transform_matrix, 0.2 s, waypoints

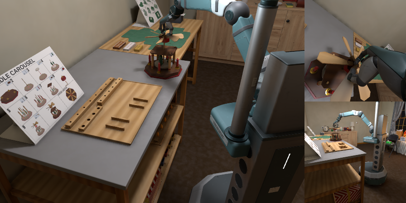R 683 278 999, 4 -10 -99, 86 52 -2, 8, tips 19 30 107, 19 61 108, 7 45 63. Base. Camera -701 617 1486, 82 -15 -56, -18 -98 -1
matrix: -0.517 0.855 0.040 0.683 0.850 0.518 -0.096 0.278 -0.103 -0.015 -0.995 0.999; gripper: 0.008; thumb: 0.019 0.030 0.107; index: 0.019 0.061 0.108; middle: 0.007 0.045 0.063
base: 0.000 0.000 0.000

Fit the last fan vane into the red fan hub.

matrix: -0.516 0.855 0.038 0.684 0.850 0.518 -0.097 0.278 -0.103 -0.018 -0.995 0.997; gripper: 0.000; thumb: 0.019 0.033 0.106; index: 0.019 0.058 0.107
